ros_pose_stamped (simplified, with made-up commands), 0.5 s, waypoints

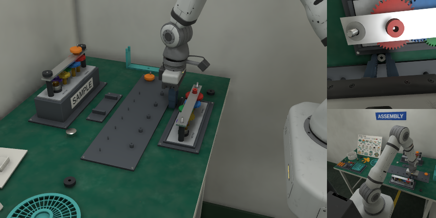R 490 -189 6, 0 0 -100, 3 100 0, 17. Base. Camera 307 709 568, 19 -82 -54, -97 -25 3
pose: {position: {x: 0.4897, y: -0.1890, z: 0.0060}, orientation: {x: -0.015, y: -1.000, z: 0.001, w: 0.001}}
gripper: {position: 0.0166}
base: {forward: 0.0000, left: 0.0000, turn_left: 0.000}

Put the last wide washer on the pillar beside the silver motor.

pose: {position: {x: 0.4822, y: -0.1665, z: 0.0585}, orientation: {x: -0.110, y: -0.994, z: 0.001, w: 0.001}}
gripper: {position: 0.0106}
base: {forward: 0.0001, left: 0.0000, turn_left: 0.000}
